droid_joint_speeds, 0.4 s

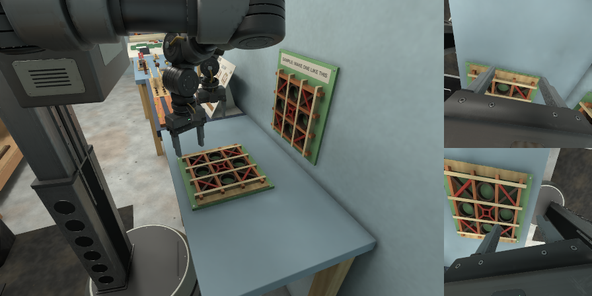R joints 90 4 -116 134 -71 -19 95, 318 -93 172, 1 0 -100, -85 -53 -1, 73. L joints 88 23 -116 118 -67 -14 102, 418 170 142, 0 0 -100, 98 17 0, 90. Torso joints 866. Base. Camera 334 -702 563, 11 83 -55, 99 -16 -3

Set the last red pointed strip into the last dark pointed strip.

[0.02, -0.09, -0.01, 0.05, -0.01, 0.01, 0.35, 0.19, 0.01, 0.01, 0.00, 0.02, 0.00, -0.01, 0.01, 0.19, -0.003, 0.000, 0.000, 0.000]
